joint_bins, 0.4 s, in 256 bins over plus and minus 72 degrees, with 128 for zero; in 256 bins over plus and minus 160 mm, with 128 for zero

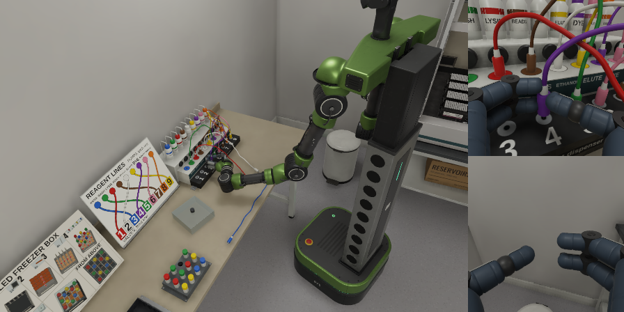R joints 75 -16 106 83 -58 3, 329 -638 930, 53 -84 -6, -84 -54 8, 22, tips 0 -20 130, 12 19 131, -12 19 131. L joints 40 12 66 87 -84 -14, 634 412 877, 100 -9 -3, -9 -99 -7, 3, tips 0 8 124, 12 -11 131, -12 -13 132. Torso joints 616. Base. Camera -507 1256 2121, 56 -49 -67, -71 -70 -7

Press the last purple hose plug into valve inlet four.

128 128 128 128 128 128 45 128 128 128 128 128 128 128 128 128 127 130 124 128 129 126 1 128 128 128 128 128 128 128 128 128 128 128 128 128
